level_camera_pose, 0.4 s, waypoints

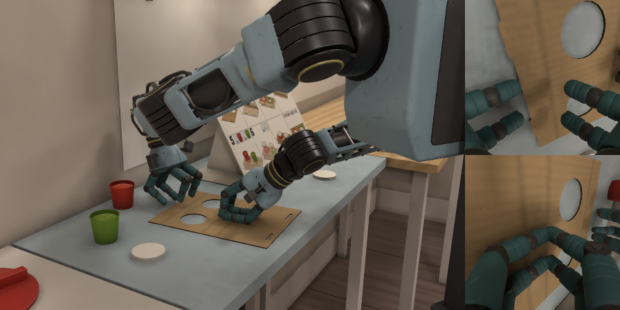R -2 435 1016, -64 70 31, -63 -71 30, 0, tips 19 1 128, 19 9 131, -19 9 131, -19 1 128. L -115 436 1069, 28 94 -21, 75 -35 -56, 37, tips 19 27 111, 19 -27 111, -19 -27 111, -19 27 111. Base. Camera 1307, 0 29 96, 100 0 0
R500609504436570531437429530000t500500500i500500500m500500500r500500500 L471609517528594479575465444037t500500500i500500500m500500500r500500500 B500500500

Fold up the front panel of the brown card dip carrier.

R500610504436570531438429531000t500520485i500459469m500459468r500530475 L472611517527594478573465441036
